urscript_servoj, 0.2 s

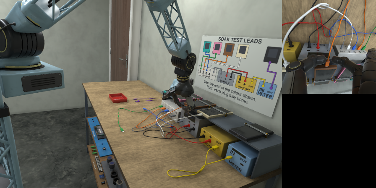R joints 71 54 43 103 -40 25 -84, 663 -408 138, 34 8 -94, 25 95 18, 15, tips 0 -21 158, 30 120 161, 0 18 160, -30 125 157. Torso joints 621. Base. Camera -139 -821 489, 71 63 -32, 68 -73 7
servoj([1.2404, 0.9502, 0.7469, 1.7926, -0.6983, 0.4400, -1.4688])
rq_move(230)
set_thumb([0.000, -0.021, 0.158])
set_index([0.030, 0.120, 0.161])
set_middle([0.000, 0.018, 0.160])
set_ring([-0.030, 0.125, 0.157])
set_torso([0.621])
set_base([0.000, 0.000, 0.0000])

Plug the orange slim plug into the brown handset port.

servoj([1.2387, 0.9524, 0.7444, 1.7918, -0.6996, 0.4379, -1.4684])
rq_move(243)
set_thumb([0.000, -0.017, 0.158])
set_index([0.030, 0.125, 0.156])
set_middle([0.000, 0.013, 0.160])
set_ring([-0.030, 0.124, 0.157])
set_base([0.000, 0.000, 0.0002])
